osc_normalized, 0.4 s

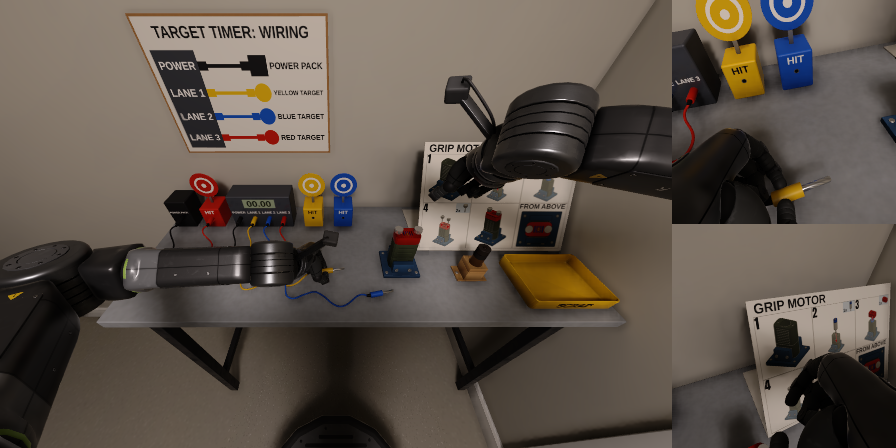R 488 -205 252, 33 33 -88, 71 -70 0, 15, tips 17 26 106, 17 68 108, 7 43 74, -10 41 66, -21 39 59. L 451 24 29, 1 -44 -90, -98 -19 9, 2, tips 17 -34 106, 18 -57 108, 7 -44 67, -9 -40 59, -21 -39 54. Base. Head 0 38. Camera 114 -1 503, 74 0 -67, 0 -100 0

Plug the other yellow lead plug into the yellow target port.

[0.000, 0.000, 0.000, 0.000, 0.000, 0.000, 0.68, 0.000, 0.000, 0.000, 0.000, 0.000, 0.000, 0.000, 0.000, 0.000, 0.000, 0.000, 0.000, 0.000, 0.000, 0.000, 0.150, 0.064, 0.081, -0.063, 0.082, 0.442, 1.00, 0.000, 0.000, 0.000, 0.000, 0.000, 0.000, 0.000, -0.007, -0.012, -0.006, -0.006, -0.002, 0.000, 0.000, 0.000, 0.000, 0.000, 0.000, 0.000, 0.000]
